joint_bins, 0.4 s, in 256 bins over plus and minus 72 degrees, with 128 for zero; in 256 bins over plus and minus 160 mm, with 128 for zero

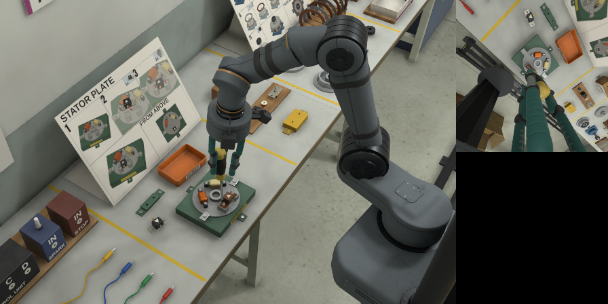R joints 6 -36 12 116 -16 55 -85, 501 136 213, 9 2 -100, 98 19 9, 37. Torso joints 770. Base. Camera -126 826 1274, 45 -51 -73, -74 -67 1

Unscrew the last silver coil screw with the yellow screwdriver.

114 144 130 125 121 135 211 43 128 128 128 128
